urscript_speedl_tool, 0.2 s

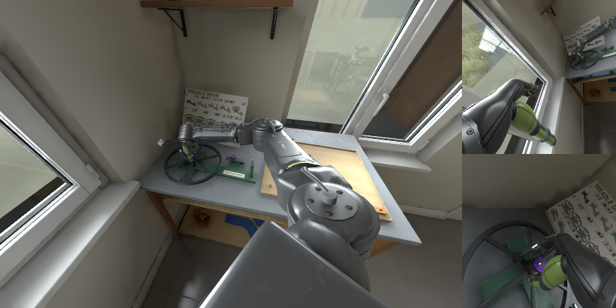R -208 532 577, 2 100 0, -34 0 94, 49, tips 15 15 124, 24 79 126, 6 79 125, -10 40 66, -22 39 59. L -319 118 -161, -10 97 24, 35 26 -90, 96, tips 15 12 123, 21 -106 124, 4 -106 125, -13 -107 122, -28 -104 102. Base. Head -48 42. Camera 617, 0 67 74, 100 0 0

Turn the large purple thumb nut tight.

speedl(in_tool([0.098, -0.026, 0.004, 0.00, 0.00, 0.00]), a=5) # right
rq_move(125) # right
set_thumb([0.000, 0.000, 0.000]) # right
set_index([0.000, 0.000, 0.000]) # right
set_middle([0.000, 0.000, 0.000]) # right
set_ring([0.000, 0.000, 0.000]) # right
set_little([0.000, 0.000, 0.000]) # right
speedl(in_tool([0.002, 0.000, -0.001, 0.00, 0.00, 0.00]), a=5) # left
rq_move(0) # left
set_thumb([0.000, 0.000, 0.000]) # left
set_index([0.000, 0.000, 0.000]) # left
set_middle([0.000, 0.000, 0.000]) # left
set_ring([0.000, 0.000, 0.000]) # left
set_little([0.000, 0.000, 0.000]) # left
set_base([0.000, 0.000, 0.00])
set_head([0.00, 0.00])
